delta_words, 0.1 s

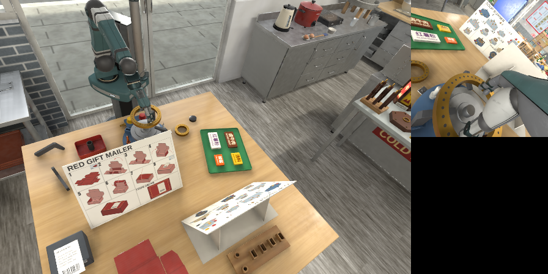R -194 831 823, -1 100 3, 57 3 -82, 85, tips 15 5 127, 24 106 124, 6 105 126. Base. Camera 1007, 10 76 64, 99 -13 0

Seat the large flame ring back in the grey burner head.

R left 24 up 1 near 32 cw 4 open 11t502450476i503520489m497536484 B500500500
